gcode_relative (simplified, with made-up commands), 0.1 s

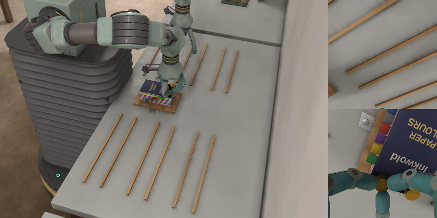R 432 -63 72, 0 0 -100, 12 99 0, 14, tips 0 -16 132, 12 8 133, -13 8 133. L 403 208 120, 0 0 -100, 0 100 0, 142, tips 0 83 146, 71 -41 147, -71 -41 147. Base. Camera 690 -1065 968, -19 70 -69, 96 29 2

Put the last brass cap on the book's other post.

T1 G91 G1 X0.3 Y0.3 Z-0.1 A0.0 B0.0 C2.8 S0.0
T1 M100 (thumb) 0.0 -1.6 0.4
T1 M100 (index) 2.2 2.4 1.7
T1 M100 (middle) -0.8 0.6 1.1
